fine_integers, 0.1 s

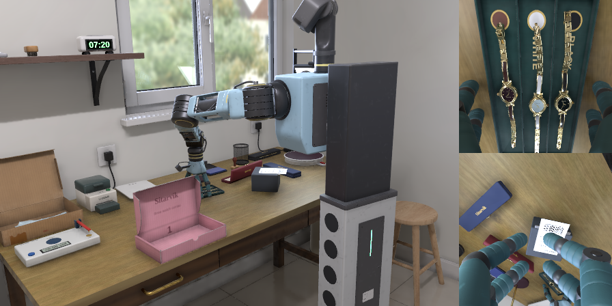R 422 -180 239, 17 13 -98, -86 50 -8, 17, tips 19 -16 131, 19 16 131, -19 17 131, -19 -16 131. L 550 225 18, 0 0 -100, 100 4 0, 112, tips 19 70 129, 19 -70 129, -19 -70 129, -19 70 129. Base. Camera -930 896 584, 85 -47 -25, -50 -87 -3
42175,-17978,23856,-14744,25240,436,1661,1857,-1635,13134,1857,1646,13112,-1857,1663,13101,-1857,-1578,13089,54971,22507,1754,-21797,-22607,-44,11170,1852,7012,12886,1857,-6989,12876,-1857,-6979,12896,-1857,6951,12915,0,0,0

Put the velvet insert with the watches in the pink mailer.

42170,-17985,23857,-14742,25237,444,1717,1857,-1698,13146,1857,1706,13103,-1857,1733,13143,-1857,-1570,13094,54945,22530,1383,-21796,-22606,-44,11170,1853,7035,12876,1857,-6939,12956,-1857,-7018,12879,-1857,6990,12899,-4,-26,0
